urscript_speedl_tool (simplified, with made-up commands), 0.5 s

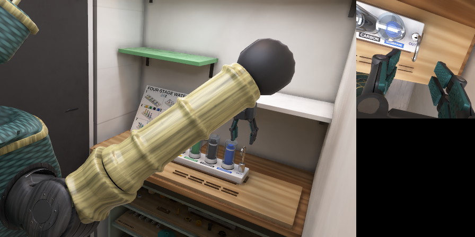R 303 424 1063, 13 99 4, 86 -9 -50, 63. Base. Camera 1479, 3 33 94, 100 -9 0

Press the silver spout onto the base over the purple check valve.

speedl(in_tool([-0.046, 0.001, -0.046, -0.12, 0.15, 0.03]), a=5)
rq_move(74)
set_base([0.000, 0.000, 0.000])
